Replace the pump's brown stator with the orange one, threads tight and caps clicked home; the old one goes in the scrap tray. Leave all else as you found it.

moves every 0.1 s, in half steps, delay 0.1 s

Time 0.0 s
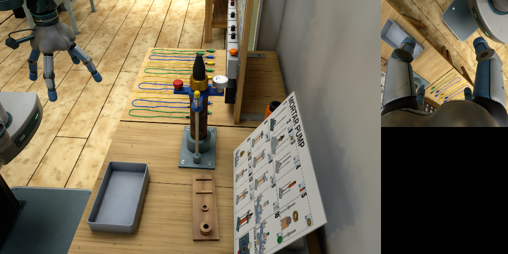C543 R408623437500600500505500600160t500407658i593500658m500593658r407500658e345568407

hold
R500494500
R500480500e500482500
R500466500e500464500
R500458500e500456500
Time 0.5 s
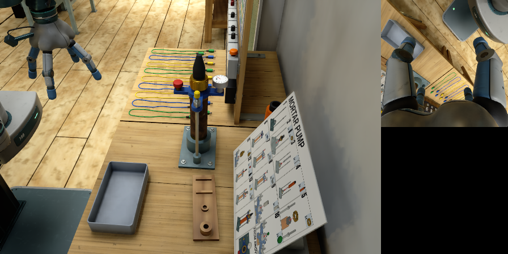C543 R408621437500600500505500600160t500407658i593500658m500593658r407500658e345566407

R500462500e500462500
R500478500e500476502
hold
R500500500
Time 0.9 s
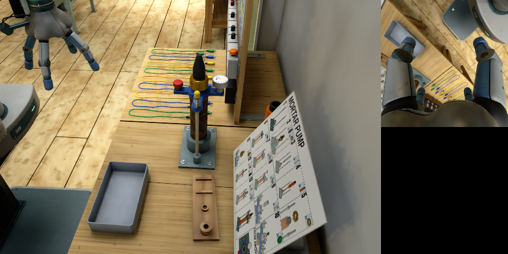C543 R408614437500600500505500600160t500407658i593500658m500593658r407500658e345558407

hold
hold
hold
B504500501
B515500503
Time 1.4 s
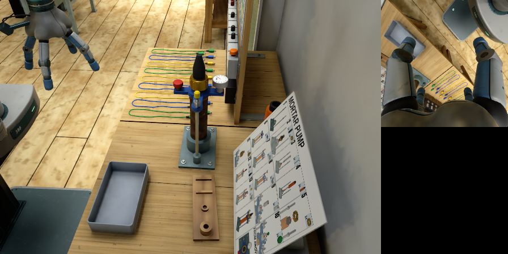C543 R408614437500600500505500600160t500407658i593500658m500593658r407500658e345559407

B529500506
B541500509
B550501511
B556501512
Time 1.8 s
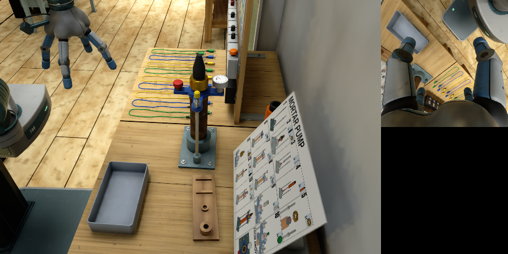C543 R426614439500600500502500600160t500407658i593500658m500593658r407500658e364559407

B558501511
B555501510
B549500510
B539500507
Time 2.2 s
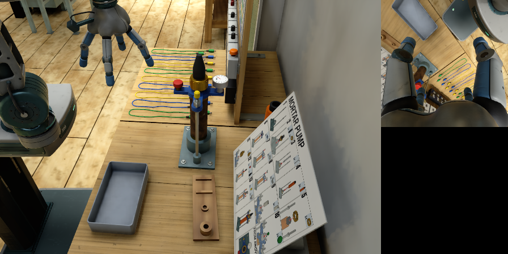C543 R448615442500600500499500600160t500407658i593500658m500593658r407500658e384559408

B527500506
B513500504
hold
hold
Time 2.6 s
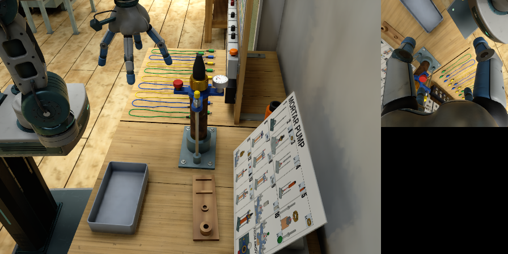C543 R458615443500600500498500600160t500407658i593500658m500593658r407500658e397559409

hold
hold
R508500495500508500500t500509500i491500500m500491500r509500500
R517500491500514500500t500512500i488500500m500488500r512500500
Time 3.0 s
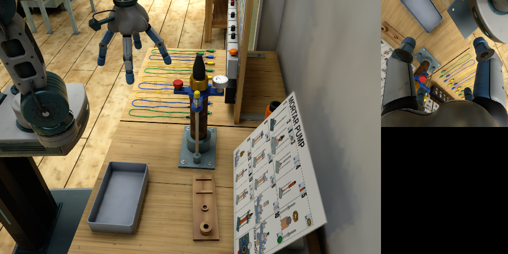C543 R458614443500600500500500600160t500409658i591500658m500591658r409500658e397559409

R523500488500518500500t500511500i489500500m500489500r511500500
R523498488500518500500t500511499i490500499m500490499r510500499
R523496488500518500500t500511500i489500500m500489500r511500500e516498497
R523496490500518500500t500511500i489500500m500489500r511500500e518500495
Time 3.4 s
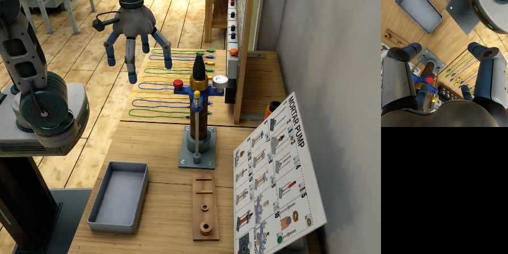C543 R463615440500600500513500599132t500426657i576500658m500576658r424500658e400558410

R523498488500518500500t500512500i489500500m500489500r511500500e514502499
R525498488500518500500t500511500i489500500m500489500r511500500e512502503
R523496490500518498500t500511500i489500500m500489500r511500500e512500507
R523494488500520498500t500512500i489500500m500489500r511500500e512500507
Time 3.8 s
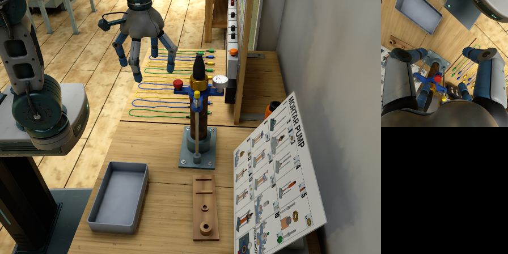C543 R468615437500600500526500596104t500440658i563500658m500563658r437500658e403558410

R523496488500520500500t500512500i489500500m500489500r511500500e512500507
R523498488500518500500t500512500i488500500m500488500r512500500e512500507
R523496490500518500500t500512500i488500500m500488500r512500500e513500509
R523494488500518500500t500512500i488500500m500488500r512500500e513502509
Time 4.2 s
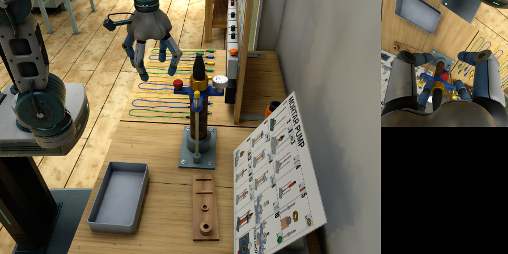C543 R472615435500600500538500592079t500453658i551500658m500551658r449500658e405558411

R523494488500518500500t500513500i487500500m500487500r513500500
R523494490500518500500t500513500i487500500m500487500r513500500
R525494490500518498500t500513500i487500500m500487500r513500500
R525496488500518498500t500506500i487500500m500487500r513500500
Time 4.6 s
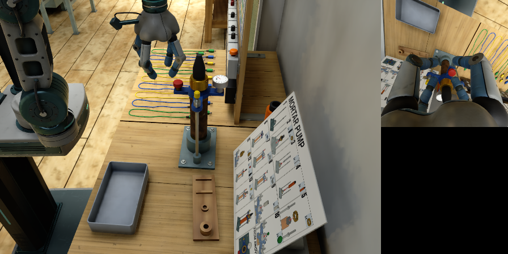C543 R477614432500600500551500586047t500470658i536500658m500536658r464500658e408559413

R523498488500518500500t500502499i495500499m500495499r505500499
R523498488500520500500t500510496i486500494m500486494r514500494
R523500488500520500500t500502500i495500500m500495500r505500500
R523498488500518500500t500508497i486500495m500486495r514500495
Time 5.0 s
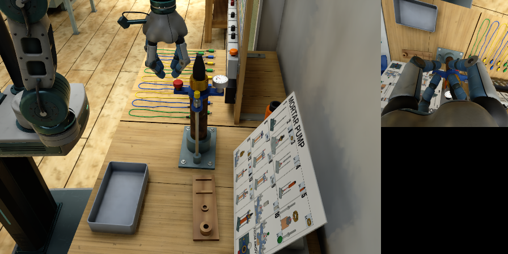C543 R482614430500600500562500578025t500479656i523500655m500523655r477500655e412559414

R523500488500518500500t500514492i476500487m500476487r524500487
R525500490500518500500t500497502i503500502m500503502r497500502
R523500488500518498500m500511506
R525498488500516498500i512500506r488500506
